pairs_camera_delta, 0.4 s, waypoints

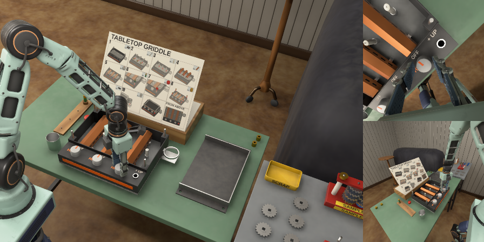R -224 163 1444, -8 71 70, 54 62 -57, 48. Base. Camera 1241, 8 -71 -70

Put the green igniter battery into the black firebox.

position x=-7 y=-37 z=-24 rotation rx=+0.3 ry=-2.3 rz=-2.4 | base forward=+0 left=+0 turn_left=+0.0
